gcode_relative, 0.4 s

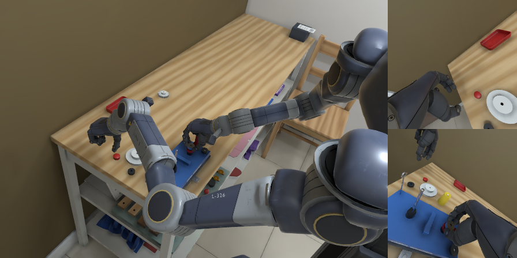R 444 -157 77, 12 0 -99, 97 -21 12, 16, tips 20 32 124, 24 63 126, 6 62 125, -10 40 61, -21 40 55. L 663 21 105, 0 0 -100, -100 9 0, 39, tips 15 -20 124, 24 -73 125, 6 -74 125, -10 -40 66, -22 -39 59. Base. Camera 212 556 820, 24 -71 -66, -89 -43 15

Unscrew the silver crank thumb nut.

T1 G91 G1 X-0.7 Y-0.9 Z-0.4 A-1.9 B0.1 C16.3 S0.6
T1 M100 (thumb) -2.0 2.8 -1.2
T1 M100 (index) -0.3 -3.3 -0.8
T1 M100 (middle) 0.0 -2.8 -1.0
T1 M100 (ring) 0.1 0.9 -3.1
T1 M100 (little) -0.2 1.2 -2.5
T2 G91 G1 X0.0 Y0.0 Z0.0 A0.0 B0.0 C0.0 S38.3
